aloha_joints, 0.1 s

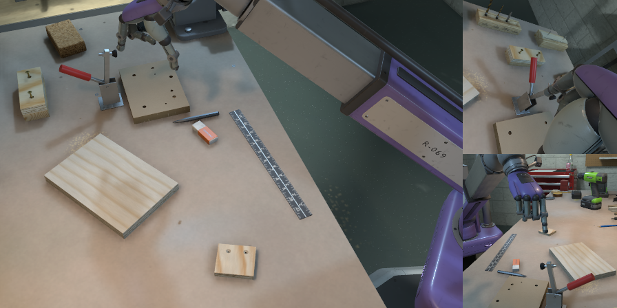R joints -9 120 194 -6 -84 8, 736 108 182, 0 0 -100, 100 0 0, 65, tips 15 -10 122, 16 103 119, 6 37 87, -9 32 80, -19 32 72. Torso joints 403. Camera 248 736 761, 30 -61 -74, -89 -45 0
[-0.160, 2.101, 0.194, -0.097, -1.462, 0.137, 0.70, 0.015, -0.010, 0.122, 0.016, 0.103, 0.119, 0.006, 0.037, 0.087, -0.009, 0.032, 0.080, -0.019, 0.032, 0.072, 0.403]

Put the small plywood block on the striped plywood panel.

[-0.184, 2.105, 0.187, -0.108, -1.465, 0.138, 0.63, 0.015, -0.005, 0.122, 0.016, 0.099, 0.120, 0.007, 0.037, 0.086, -0.009, 0.032, 0.078, -0.018, 0.032, 0.071, 0.403]
